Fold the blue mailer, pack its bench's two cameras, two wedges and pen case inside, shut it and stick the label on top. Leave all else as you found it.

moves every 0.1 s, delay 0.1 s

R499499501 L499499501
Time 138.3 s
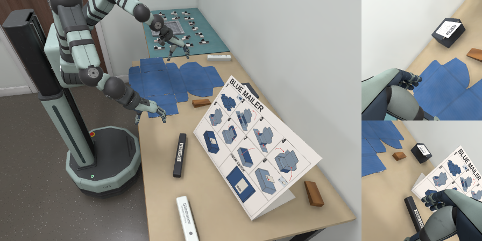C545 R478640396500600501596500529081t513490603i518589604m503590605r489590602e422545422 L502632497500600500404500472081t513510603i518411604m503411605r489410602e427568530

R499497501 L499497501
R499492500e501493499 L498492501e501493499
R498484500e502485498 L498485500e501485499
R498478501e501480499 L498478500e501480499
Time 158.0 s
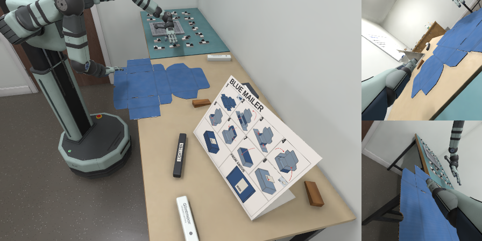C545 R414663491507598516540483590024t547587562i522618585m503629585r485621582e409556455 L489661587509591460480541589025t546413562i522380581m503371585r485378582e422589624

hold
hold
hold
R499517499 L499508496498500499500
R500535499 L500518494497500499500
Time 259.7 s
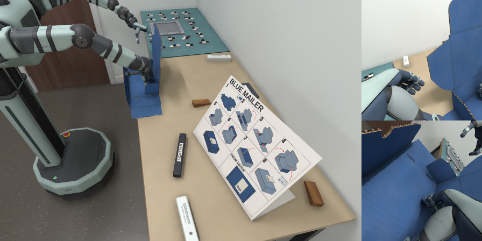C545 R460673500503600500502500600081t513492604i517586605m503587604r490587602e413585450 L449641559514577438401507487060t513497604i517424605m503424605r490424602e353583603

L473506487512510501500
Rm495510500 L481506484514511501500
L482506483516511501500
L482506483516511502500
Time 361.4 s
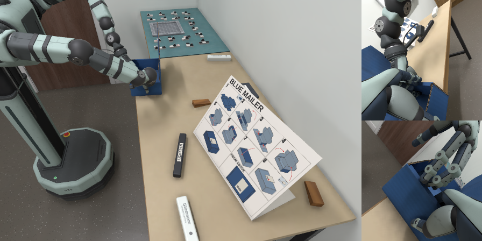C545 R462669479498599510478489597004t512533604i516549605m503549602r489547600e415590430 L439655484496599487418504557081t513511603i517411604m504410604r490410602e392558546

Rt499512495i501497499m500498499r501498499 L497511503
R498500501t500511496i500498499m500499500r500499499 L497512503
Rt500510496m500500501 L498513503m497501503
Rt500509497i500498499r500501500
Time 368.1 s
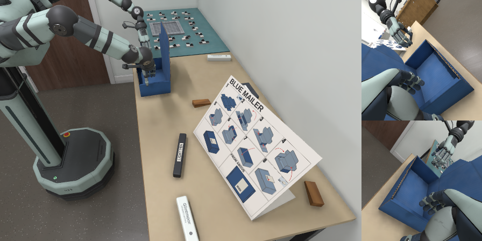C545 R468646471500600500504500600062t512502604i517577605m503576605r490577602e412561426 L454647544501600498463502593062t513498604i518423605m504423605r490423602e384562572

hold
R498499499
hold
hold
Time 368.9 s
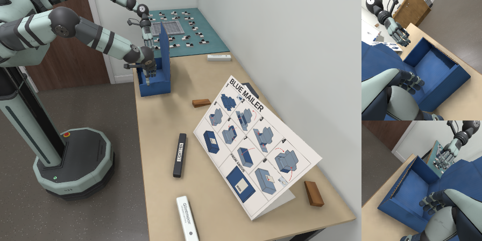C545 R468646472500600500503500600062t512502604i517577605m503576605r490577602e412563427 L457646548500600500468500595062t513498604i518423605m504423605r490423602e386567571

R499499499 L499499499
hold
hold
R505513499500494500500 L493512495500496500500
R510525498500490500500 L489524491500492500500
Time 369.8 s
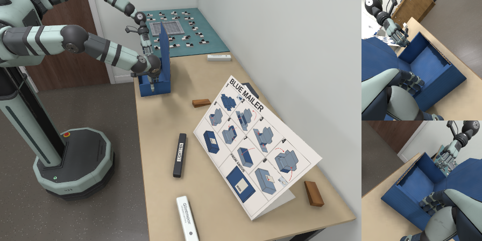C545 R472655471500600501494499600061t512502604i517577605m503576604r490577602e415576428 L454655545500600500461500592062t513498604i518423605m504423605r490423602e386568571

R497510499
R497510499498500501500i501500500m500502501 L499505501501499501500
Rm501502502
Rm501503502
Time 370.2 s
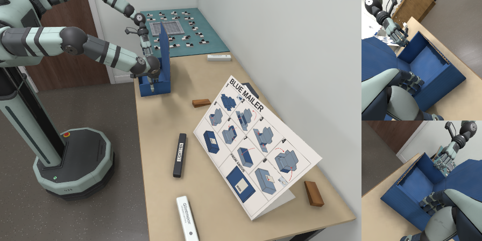C545 R472655471501600502494498600061t512502604i517577605m503575604r490577602e415578427 L454657544501600500461501592063t513498604i518423605m504422605r490422602e387570571

R497510499 Lm499502501r499501500
R497513499m500503503 Lm499503501r499502501
R496515499i500500501m500504503
R496516498 L500502502500500501500m500504500r500503501
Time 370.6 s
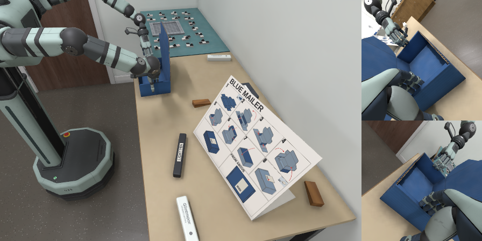C545 R472655471502600503494497600061t512502604i518576605m504575604r490577602e415579427 L454657544501600500461500592063t513498604i518423605m503421606r489421602e387570571

hold
Rm499505502 Lm500504500r500504500
Rm499505503 Lm500504500
R496515499 L500501503m500505500
R496508499m499505503 L500495503
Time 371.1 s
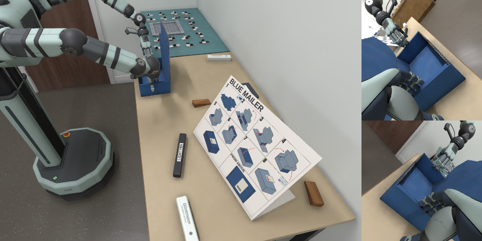C545 R472655471502600504494496600062t512502604i518577606m504576605r490577602e415579427 L454657544501600499461501592062t513498604i518423605m503422606r489422602e387571571

R497500499m499506503 L500489503m501505499
R497493499i500500499 L499485502
R497487499 L498485501r501500500
R497488500m500501499 L497493502m500498500r500498500
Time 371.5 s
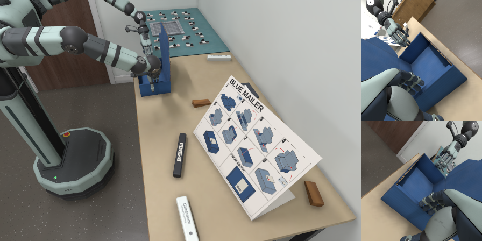C545 R472654471500600502494498600063t512502604i518576606m503579607r490577602e415576427 L454654545500600500461500592060t513498604i518423605m504427605r489425602e386567571

Rm501497498 L497503503m500497501
Rm501496498 L498509502
L499510500m500498500
L499510499
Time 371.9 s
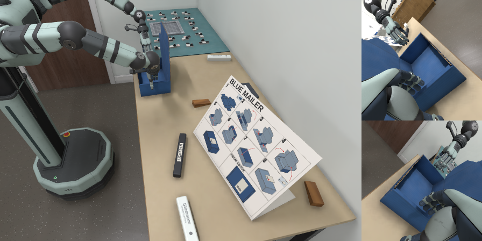C545 R472651471500600500494500600063t512502604i518577605m504577606r490577602e415573427 L454654546500600500461500592062t513498604i518423605m504424606r489423602e386568572

L498510500
L498510501m499497501
L498509501m499497502
R500500500
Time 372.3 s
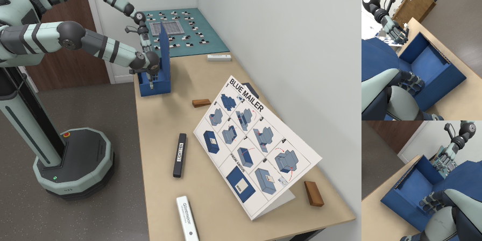C545 R471651471500600500494500600062t512502604i518577605m504577605r490577602e415573428 L454655546502600499461502592061t513498604i518423605m504425603r489423602e386569572

Lm498496503
L498509501
L498512501m498495503
L498515501
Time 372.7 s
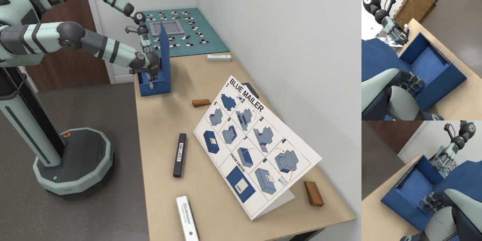C545 R471651471500600500494500600062t512502604i518577605m504577605r490577602e415574427 L454655545502600498462503592061t513498604i518423605m504426604r489423602e386570572

L498516502m498493503
Lm498492504
hold
Lm498491504
L498514502m497490504
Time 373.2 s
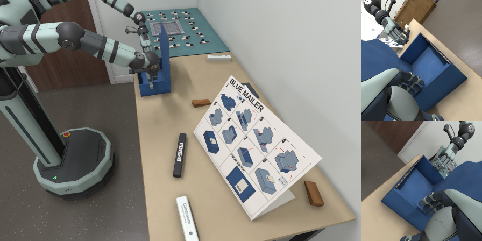C545 R471650471500600500494500600062t512502604i518577605m504577605r490577602e415574427 L454655545503600497462504592060t513498604i518423605m504427604r489423602e387571572

L498507502m497489504
L498499502m497488504
L498491501
R499497499500501500500 L498484499m499494500
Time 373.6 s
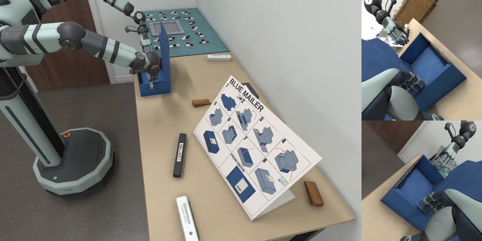C545 R472651471500600500494500600062t512502604i518577605m504577605r490577602e415574427 L454655546501600498461502592065t513498604i518423605m502418608r489423602e386569572

R494486496501503499500 L494475500501497500500m501504498
R491477493501507499500 L489473502500493499500m502508498e487478509
R491481493501512499500 L489480503499488498500m502507498
R493491495502516498500 L492491502499485498500
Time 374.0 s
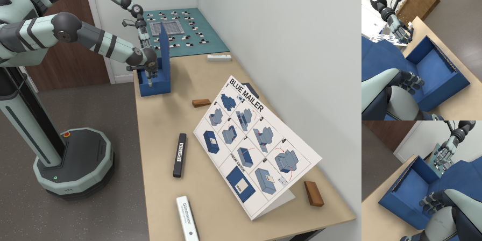C545 R470645469501600501502499600062t512502604i518577605m504577605r490577602e413566426 L452645546501600499454502589063t513498604i518423605m503421606r489423602e382560574

R496497495503517498500 L494497502499483498500
R496498494503517499500 L494497502499482498500
R494496493502518499500 L492495502498482498500
R492494493502518498500 L490494503498483498500
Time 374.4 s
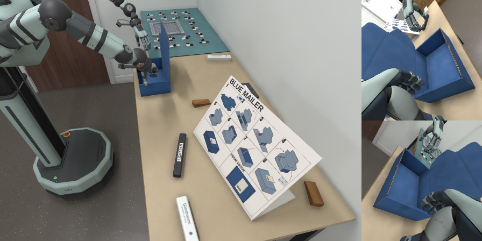C545 R468643467503600505527495596062t512502604i518577605m504577605r490577602e409556423 L449643548505600498433505574062t513498604i518423605m504423605r489423602e376554578

R492494493503517498500 L490494503498483497500
R492495493503517498500 L490495502499483497500
R493496493502517499500 L491495502499483498500
R493495493502517499500 L491495502498483498500
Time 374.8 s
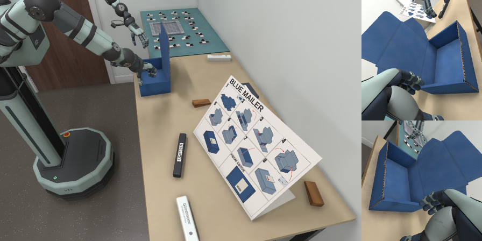C545 R465641465507599507552490585062t512502604i518577605m504577605r490577602e405547420 L445641549509600497416509554062t513498604i518423605m504423605r489423602e370550582

R493495493502518498500 L491495503498482497500
R493495493502518498500 L490495503499482497500
R493494493503517498500 L490495503499483498500e494496501
R493494493503517498500 L491495502499483498500
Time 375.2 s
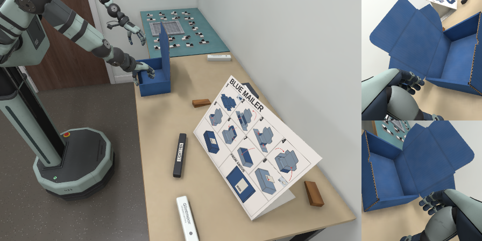C545 R463639462511599508572486568062t512502604i518577605m504577605r490577602e401541419 L442639550514599498405514529062t513498604i518423605m504423605r489423602e366546583

R493495493502518499500e494492499 L491494502498483498500
R493495494502516499500e495493501 L491495502498484498500
R495497496501510499500 L494497501500490499500
hold
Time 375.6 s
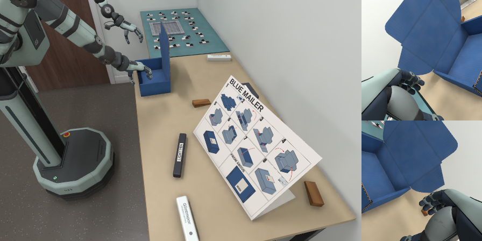C545 R460637459515598509586483548062t512502604i518577605m504577605r490577602e397537418 L438637552517599499402517505062t513498604i518423605m504423605r489423602e364544582

L499500500500500500500
L500500500
hold
hold
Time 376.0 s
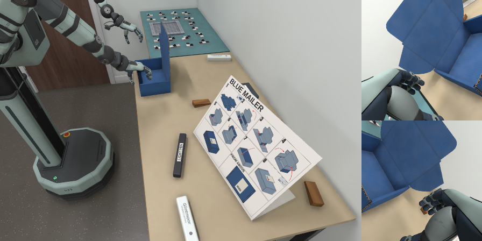C545 R460637459515598508587483547062t512502604i518577605m504577605r490577602e397537419 L439637552517599499402517504062t513498604i518423605m504423605r489423602e364543582

L498499499
hold
R498499500
hold
hold
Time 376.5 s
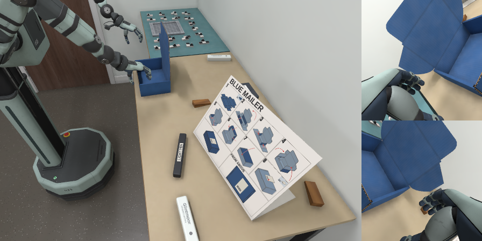C545 R460637459515598508587483547062t512502604i518577605m504577605r490577602e397537419 L438637552517599499402517504062t513498604i518423605m504423605r489423602e364543582

hold
R499497499 L499497500
R499491499e502494500 L499491500e502493500
R499484499e503485500 L499483499e503485500
R499477500e502480500 L499477499e502479499
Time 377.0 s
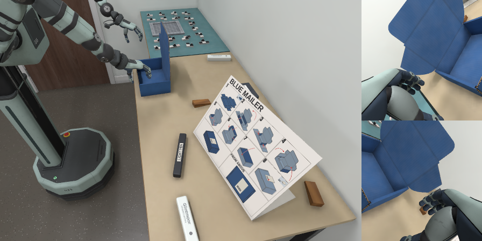C545 R460634459515598508587483547062t512502604i518577605m504577605r490577602e397535418 L438634552517599499402517504062t513498604i518423605m504423605r489423602e364542582

R499473500e499478500 L499473500e500477498
R499475500e499478501 L499474499e500478499
R499478499e501480501 L499477499e501480499
R499480499e502481501 L499480500e502481499
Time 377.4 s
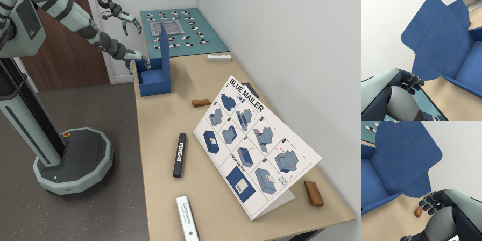C545 R460623459515598508587483547062t512502604i518577605m504577605r490577602e396525418 L438623551517599499402517504062t513498604i518423605m504423605r489423602e363531582

R499480500e502482501 L499481500e503481499
R499485500e505485501 L499485500e505484500
Re505493501 Le505492500
R499498499 L499498500
